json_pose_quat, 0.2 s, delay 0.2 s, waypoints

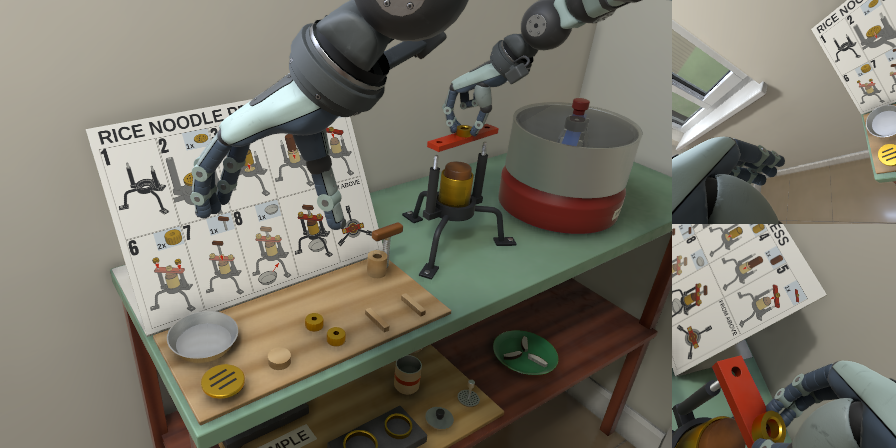R 452 -617 221, 0 1 -100, 95 -30 0, 20, tips 13 23 104, 20 55 105, 5 55 105, -8 35 47. L 538 -47 355, 0 0 -100, -100 0 0, 81, tips 13 10 103, 18 -89 104, 3 -89 105, -11 -90 102. Base. Camera 368 321 582, 26 -81 -52, -95 -32 2
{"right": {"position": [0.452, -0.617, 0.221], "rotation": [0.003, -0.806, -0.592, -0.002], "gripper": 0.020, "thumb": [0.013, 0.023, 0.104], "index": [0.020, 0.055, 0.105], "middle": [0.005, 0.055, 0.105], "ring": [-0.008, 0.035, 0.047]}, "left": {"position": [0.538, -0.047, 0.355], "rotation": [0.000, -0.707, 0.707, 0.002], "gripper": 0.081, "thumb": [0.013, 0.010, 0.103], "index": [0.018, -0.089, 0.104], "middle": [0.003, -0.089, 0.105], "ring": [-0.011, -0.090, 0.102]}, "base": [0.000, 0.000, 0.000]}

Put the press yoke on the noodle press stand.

{"right": {"position": [0.453, -0.617, 0.217], "rotation": [-0.006, -0.811, -0.585, -0.006], "gripper": 0.005, "thumb": [0.014, 0.034, 0.101], "index": [0.019, 0.047, 0.103], "middle": [0.005, 0.050, 0.103], "ring": [-0.008, 0.035, 0.048]}, "left": {"position": [0.538, -0.045, 0.355], "rotation": [0.000, -0.707, 0.707, 0.001]}, "base": [0.000, 0.000, -0.001]}
